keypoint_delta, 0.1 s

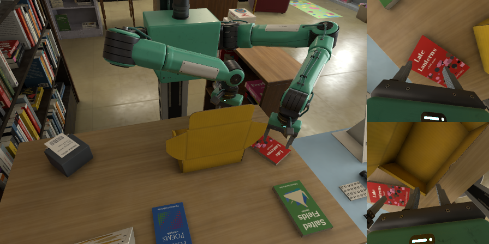R 177 625 712, 0 100 0, -88 0 48, 41. L 394 688 646, 0 100 0, -90 -1 44, 79. Base. Camera 750, 2 67 74, 100 -3 0

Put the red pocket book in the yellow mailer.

R545506523495500493504500508 L528496469523500503478499497 B500500500
